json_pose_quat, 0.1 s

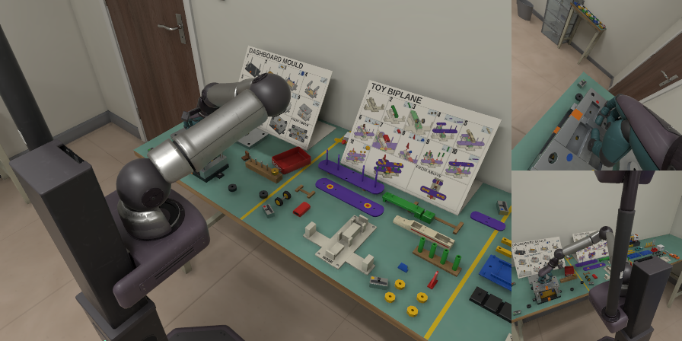R 453 353 127, 0 5 -100, -1 100 5, 1, tips 18 34 107, 18 56 109, 6 44 63, -10 43 56, -22 42 51. Base. Camera -234 -682 941, 53 57 -63, 69 -72 -8
{"arm": {"position": [0.453, 0.353, 0.127], "rotation": [0.000, -0.006, 1.000, 0.023], "gripper": 0.001, "thumb": [0.018, 0.034, 0.107], "index": [0.018, 0.056, 0.109], "middle": [0.006, 0.044, 0.063], "ring": [-0.010, 0.043, 0.056], "little": [-0.022, 0.042, 0.051]}, "base": [0.000, 0.000, 0.000]}

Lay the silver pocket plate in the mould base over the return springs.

{"arm": {"position": [0.453, 0.352, 0.124], "rotation": [-0.001, -0.036, 0.999, 0.023], "gripper": 0.000, "thumb": [0.020, 0.055, 0.094], "index": [0.023, 0.037, 0.094], "little": [-0.021, 0.042, 0.051]}}
